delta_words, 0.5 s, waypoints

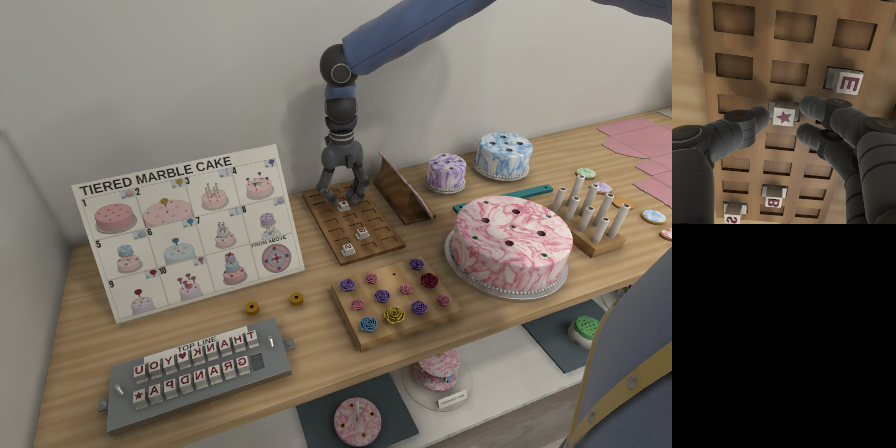R -3 666 921, 0 100 0, 91 0 40, 27, tips 0 -25 176, 15 24 178, -15 24 178. Camera 1563, -2 64 77, 100 3 0

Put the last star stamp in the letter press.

R down 7 near 1 tipaway 0 close 7t500505500i500495500m500495500
